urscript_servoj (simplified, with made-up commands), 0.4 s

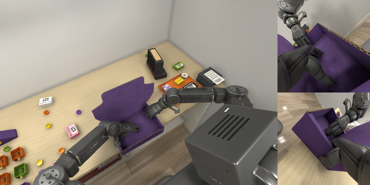R joints 56 54 -75 110 79 -46 -44, 470 -132 24, 27 -2 -96, 4 100 -1, 4, tips 13 33 101, 18 49 103, 4 50 103, -10 51 101, -23 54 92. L joints 77 39 -102 101 -79 40 137, 442 39 13, 1 -2 -100, 6 100 -2, 81, tips 14 9 103, 18 -89 104, 4 -89 105, -11 -90 102, -23 -88 86. Torso joints 738. Base. Camera 102 183 865, 53 -32 -79, -54 -84 -2
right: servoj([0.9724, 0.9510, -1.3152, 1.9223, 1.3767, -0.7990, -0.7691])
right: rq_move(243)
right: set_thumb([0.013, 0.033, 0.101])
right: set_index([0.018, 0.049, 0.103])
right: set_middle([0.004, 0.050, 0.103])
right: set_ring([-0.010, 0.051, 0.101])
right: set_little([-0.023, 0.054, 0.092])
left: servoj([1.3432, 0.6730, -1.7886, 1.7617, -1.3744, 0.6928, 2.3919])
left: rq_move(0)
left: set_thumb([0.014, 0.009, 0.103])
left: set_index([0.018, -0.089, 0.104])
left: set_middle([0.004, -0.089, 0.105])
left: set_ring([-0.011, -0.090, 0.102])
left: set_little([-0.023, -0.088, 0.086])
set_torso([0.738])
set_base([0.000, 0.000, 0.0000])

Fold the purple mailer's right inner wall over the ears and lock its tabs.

right: servoj([0.9595, 0.9886, -1.3066, 1.9967, 1.2713, -0.7505, -0.7295])
right: rq_move(255)
right: set_thumb([0.018, 0.068, 0.079])
right: set_index([0.017, 0.029, 0.095])
right: set_middle([0.004, 0.041, 0.100])
right: set_ring([-0.010, 0.047, 0.100])
right: set_little([-0.023, 0.049, 0.092])
left: servoj([1.3408, 0.6470, -1.8176, 1.7366, -1.4047, 0.7038, 2.4210])
left: rq_move(33)
left: set_thumb([0.016, 0.006, 0.103])
left: set_middle([0.002, -0.081, 0.108])
set_base([0.000, 0.000, 0.0004])
